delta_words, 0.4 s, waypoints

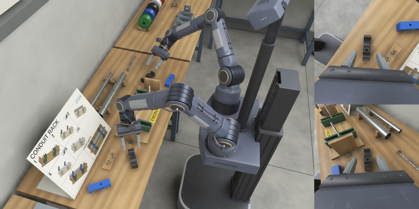R -16 1159 1432, -54 59 -60, -74 0 67, 60. L -108 1163 825, 10 91 -40, -97 0 -24, 60. Base. Camera 1245, 1 73 69, 100 -1 0

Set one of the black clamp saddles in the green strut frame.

R left 22 down 65 near 21 tipaway 0 L right 0
